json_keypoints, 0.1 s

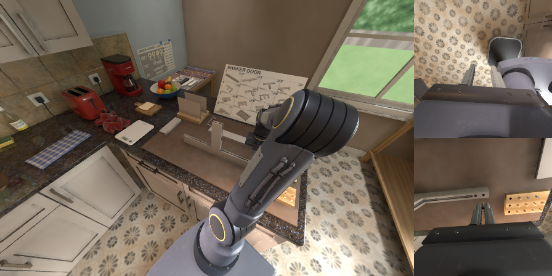R 155 -527 1048, -2 3 -100, -97 -25 1, 6. L 200 329 1127, 0 0 -100, 0 -100 0, 36. Base. Head -46 45. Camera 27 -59 1593, 49 -51 -70, -72 -69 0
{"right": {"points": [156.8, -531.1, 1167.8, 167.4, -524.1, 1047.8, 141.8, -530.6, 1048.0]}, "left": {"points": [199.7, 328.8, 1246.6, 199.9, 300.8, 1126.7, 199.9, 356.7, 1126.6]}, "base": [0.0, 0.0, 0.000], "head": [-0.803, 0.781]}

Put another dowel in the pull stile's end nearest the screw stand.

{"right": {"points": [175.0, -529.3, 1150.3, 184.7, -526.7, 1030.3, 165.0, -531.9, 1030.3]}, "left": {"points": [199.7, 328.9, 1246.6, 199.9, 300.9, 1126.7, 199.8, 356.8, 1126.6]}}
